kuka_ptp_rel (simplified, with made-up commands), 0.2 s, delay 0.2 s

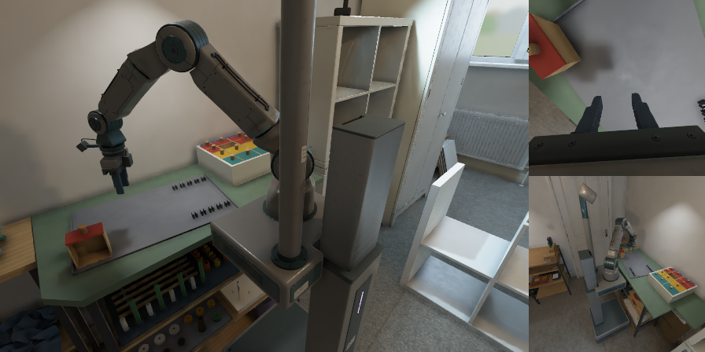R joints -47 36 -13 94 11 48 -27, 497 341 178, 3 4 -100, 83 -56 0, 42. Torso joints 611. Base. Camera -382 501 617, 65 -59 -48, -68 -74 -2

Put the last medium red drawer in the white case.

PTP_REL {A1 -2.78, A2 2.35, A3 2.29, A4 -4.75, A5 -2.09, A6 2.66, A7 -1.60}
